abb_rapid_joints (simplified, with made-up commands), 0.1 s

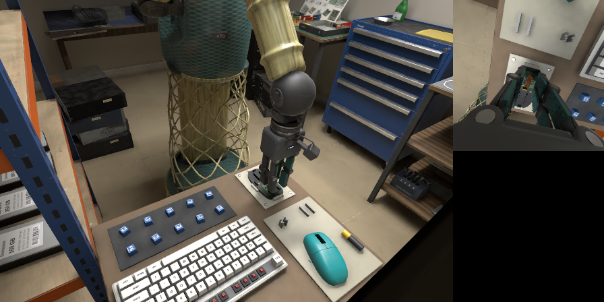R joints 129 -13 10 89 0 -39 0, 803 -10 53, 0 0 -100, 28 -96 0, 25. Torso joints 655. Camera 1224 -267 511, -75 23 -62, 26 96 4
MoveAbsJ [129.1,-12.5,10.2,88.9,-0.2,-39.3,0.1], v10, fine, tool0;
g_MoveTo 24.6;
Set_torso [654.6];

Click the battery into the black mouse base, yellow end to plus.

g_MoveTo 25.8;
